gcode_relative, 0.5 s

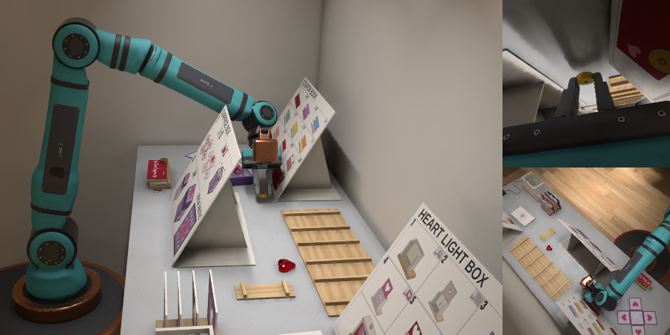R 620 -252 33, -18 -62 -77, 96 -27 0, 23. Base. Camera -43 -1736 727, 36 86 -36, 93 -37 3

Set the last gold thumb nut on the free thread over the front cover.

G91 G1 X10.7 Y39.8 Z55.6 A0.0 B0.0 C0.0 S12.3
